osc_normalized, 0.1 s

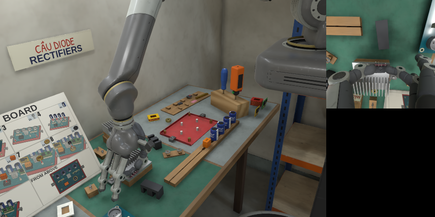R 439 375 44, 0 -4 -100, 7 100 -4, 22, tips 0 -24 158, 30 100 174, 0 21 160, -30 100 174. Base. Camera -41 796 570, 56 -70 -44, -80 -60 -7

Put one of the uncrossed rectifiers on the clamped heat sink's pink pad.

[0.000, 0.000, 0.000, 0.000, 0.000, 0.000, 0.91, 0.000, 0.000, 0.000, 0.000, 0.000, 0.000, 0.000, 0.000, 0.000, 0.000, 0.000, 0.000, 0.000, 0.000, 0.000]
